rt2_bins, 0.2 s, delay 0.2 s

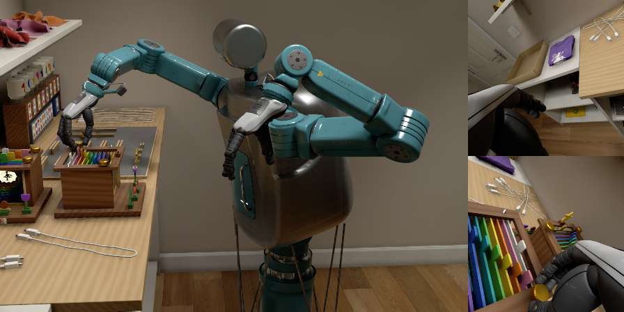R 585 -141 154, 0 0 -100, 94 33 0, 22, tips 15 29 124, 24 64 125, 6 67 125. L 297 468 246, 0 0 -100, -91 -42 0, 96, tips 15 12 123, 21 -106 124, 4 -106 125. Base. Camera 705 1598 638, -30 -91 -30, -95 31 1

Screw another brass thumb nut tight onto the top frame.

0 128 128 128 128 128 43 251 130 140 123 127 122 125 128 123 125 128 128 128 128 128 128 0 128 128 128 128 128 128 128 128 128 128 128 128
